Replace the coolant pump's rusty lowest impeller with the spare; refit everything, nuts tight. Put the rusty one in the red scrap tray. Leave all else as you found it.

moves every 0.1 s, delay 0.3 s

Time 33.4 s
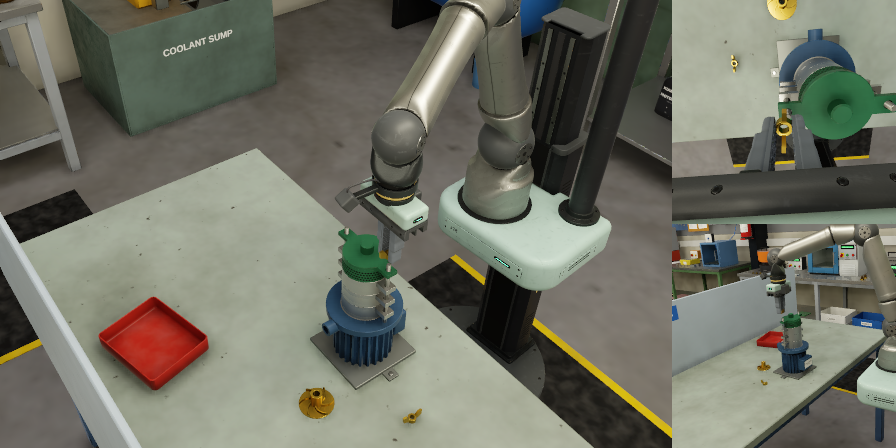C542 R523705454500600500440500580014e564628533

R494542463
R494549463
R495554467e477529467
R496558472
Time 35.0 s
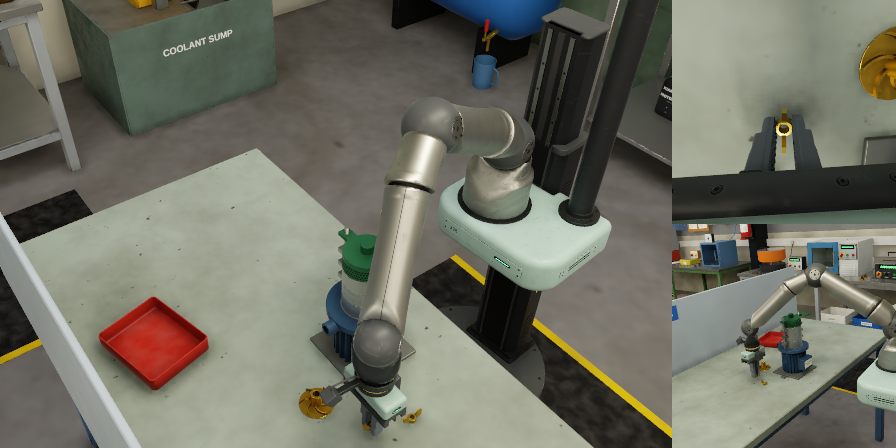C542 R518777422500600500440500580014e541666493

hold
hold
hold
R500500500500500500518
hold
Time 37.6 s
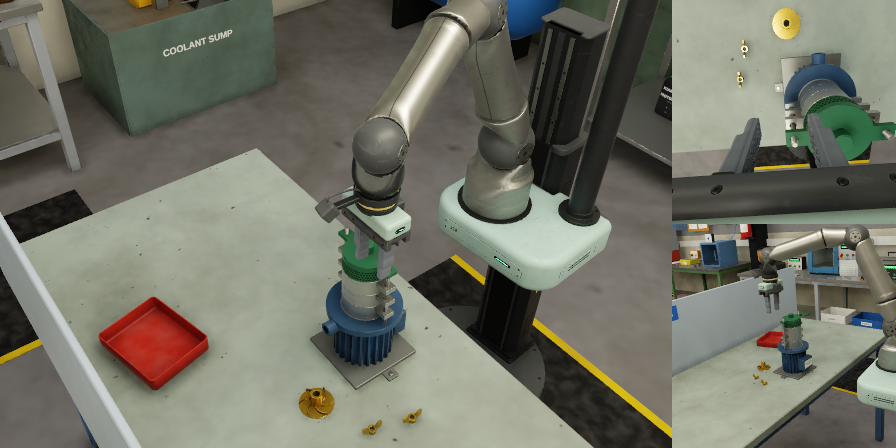C542 R516702452500600499440500580044e559631528

R499517520
R499523511
R499525504
R499521501
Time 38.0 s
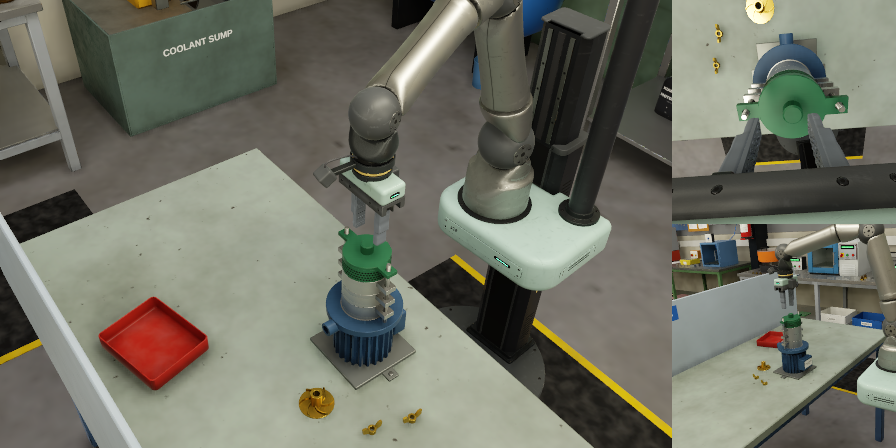C542 R515703468500600499440500580044e568625540

R500515500
R501508500
hold
hold
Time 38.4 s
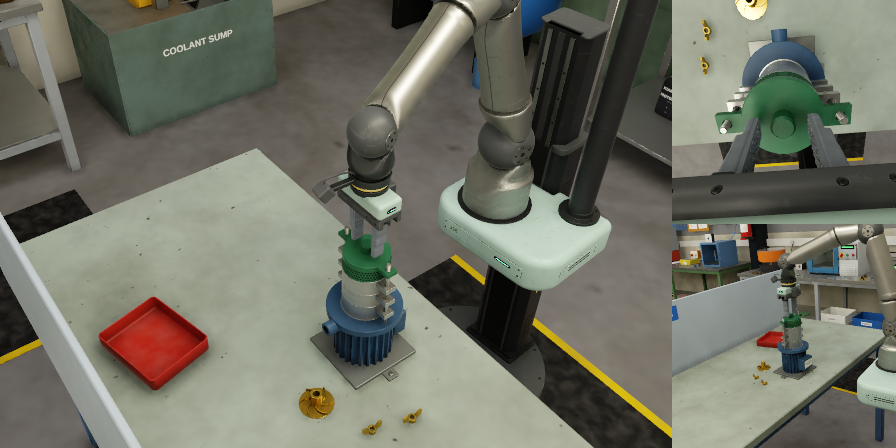C542 R515712470500600500440500580044e567626539

hold
hold
hold
R500500499
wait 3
R500500500500500500460
R500500500500500500460
R500500500500500500461
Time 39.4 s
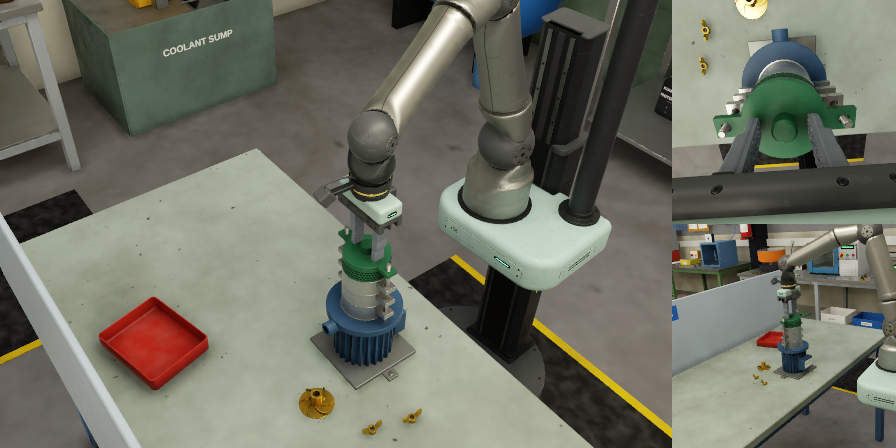C542 R515713469500600500440500580044e566626539

hold
R500496500
R500489500
R500479500
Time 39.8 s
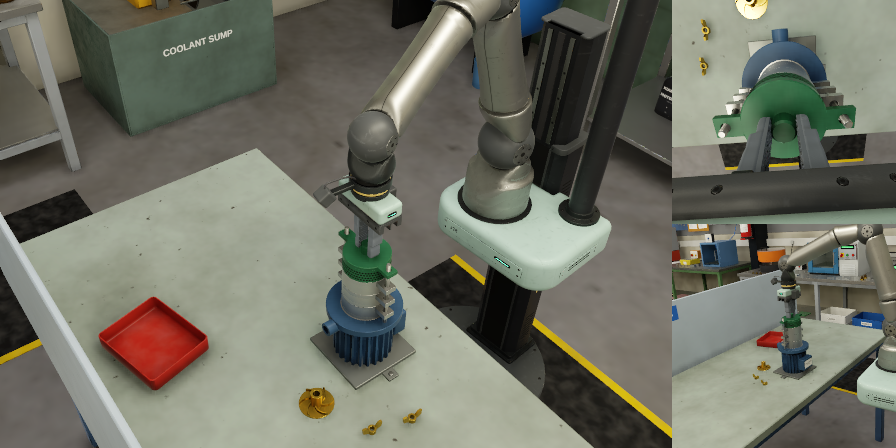C542 R515713469500600500440500580023e566626539

R500470500
R504466497
R510467493
R519473486
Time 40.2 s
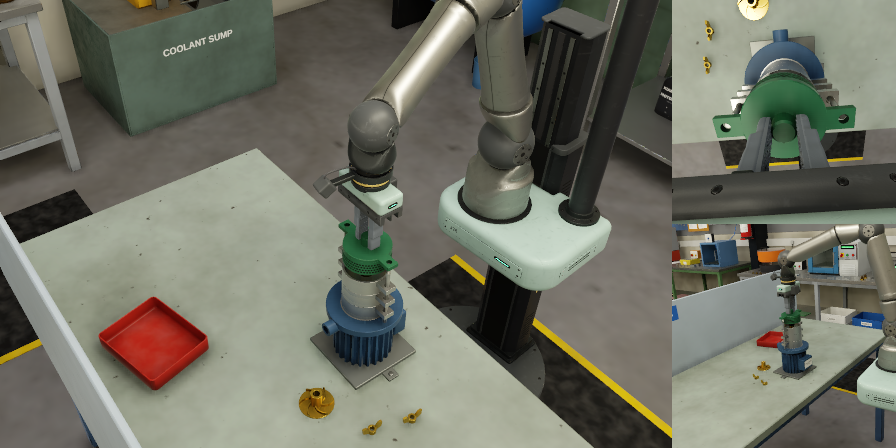C542 R515707469500600500440500580023e568625539

R529481479
R538493473
R544506468
R545519467e496504488
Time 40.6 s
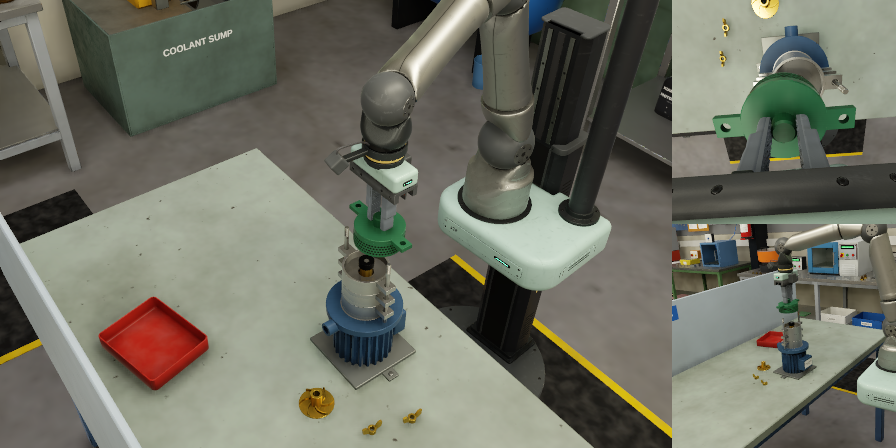C542 R523693464500600500440500580023e572624540

R544530469
R539540473
R534547475
R527552480
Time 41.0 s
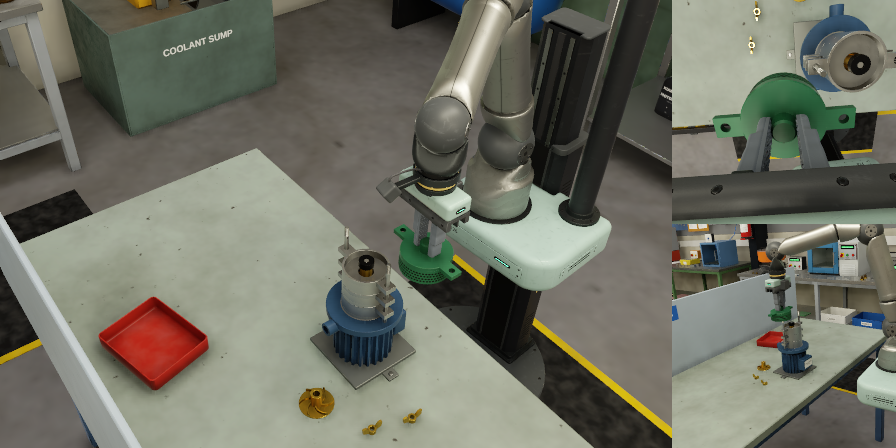C542 R540698451500600500440500580023e572625536

R521557485
R515560490
R509562494
R505560497
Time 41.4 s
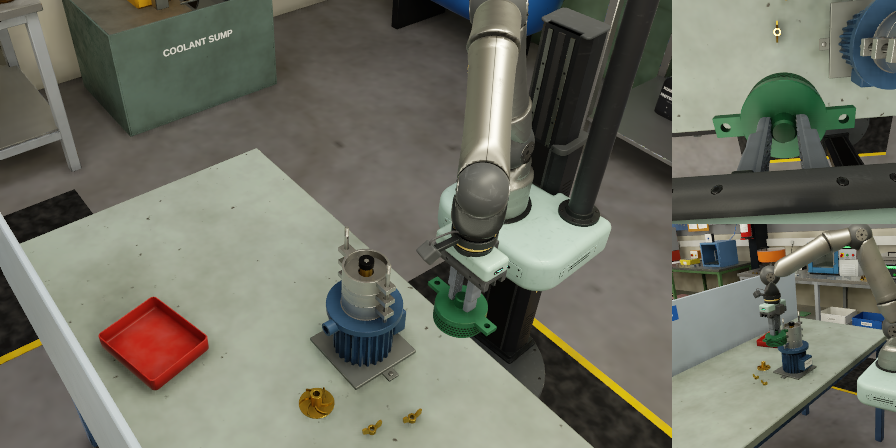C542 R555723441500600500440500580023e567630524

R502555499
R500548500
R499542500
R500535500
